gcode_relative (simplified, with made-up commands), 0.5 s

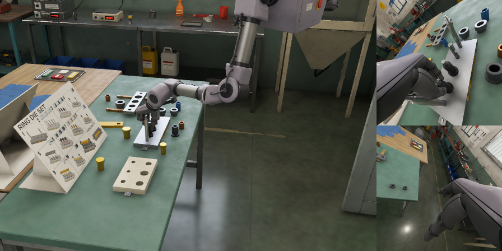R 449 -425 376, 0 0 -100, 100 0 0, 96, tips 15 -12 123, 26 105 124, 5 106 125, -16 106 122, -40 102 103. L 423 367 74, 1 2 -100, -96 26 -1, 17, tips 15 -29 124, 22 -62 125, 5 -60 125, -12 -43 56, -28 -40 51. Base. Camera -608 1380 869, 55 -68 -48, -78 -63 2

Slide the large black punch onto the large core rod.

T2 G91 G1 X-12.2 Y-22.5 Z40.9 A-0.3 B-0.1 C0.0 S31.2
T2 M100 (thumb) 0.1 6.6 -0.1
T2 M100 (index) 1.2 -8.2 0.2
T2 M100 (middle) 0.0 -10.2 0.3
T2 M100 (ring) -0.1 0.9 5.4
T2 M100 (little) -0.2 1.3 4.9
